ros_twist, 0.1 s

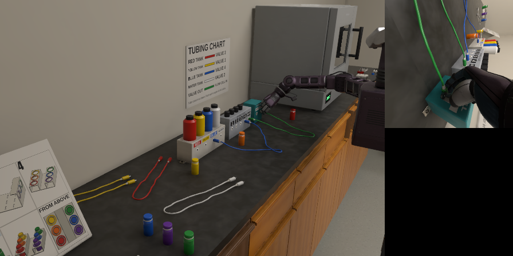R 630 -305 55, 64 -14 -75, 1 98 -17, 6, tips 15 32 104, 19 52 105, 6 50 105, -8 36 47, -18 35 43. Base. Camera -94 1460 653, 52 -78 -35, -83 -56 1

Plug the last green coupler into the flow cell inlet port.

twist: {linear: {x: 0.000, y: 0.000, z: 0.000}, angular: {x: 0.00, y: 0.00, z: 0.00}}
gripper: {position: 0.000}
thumb: {thumb_x: 0.000, thumb_y: -0.133, thumb_z: 0.069}
index: {index_x: 0.010, index_y: 0.069, index_z: 0.030}
middle: {middle_x: 0.007, middle_y: 0.063, middle_z: 0.036}
ring: {ring_x: 0.000, ring_y: 0.000, ring_z: 0.000}
little: {little_x: 0.000, little_y: 0.000, little_z: 0.000}
cmd_vel: {linear: {x: 0.000, y: 0.000}, angular: {z: 0.00}}
